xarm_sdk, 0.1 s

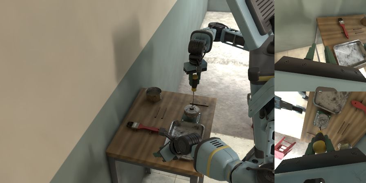R 377 -117 226, 0 -1 -100, 83 56 0, 29. L 438 367 179, 64 -30 -71, -42 -91 1, 31. Base. Camera 209 1133 1053, 30 -76 -57, -94 -33 -7
right.set_servo_cartesian([376.7, -116.7, 226.1, -180.0, 0.5, 123.8])
right.set_gripper_position(224)
left.set_servo_cartesian([437.8, 367.3, 179.1, 179.4, -45.0, -24.2])
left.set_gripper_position(241)
base.move(0.0, 0.0, 0.0)

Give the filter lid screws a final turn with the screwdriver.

right.set_servo_cartesian([376.7, -116.8, 225.1, -180.5, -0.1, 109.0])
right.set_gripper_position(6)
left.set_servo_cartesian([437.5, 367.3, 179.0, 179.4, -45.0, -24.2])
base.move(0.1, 0.0, 0.0)
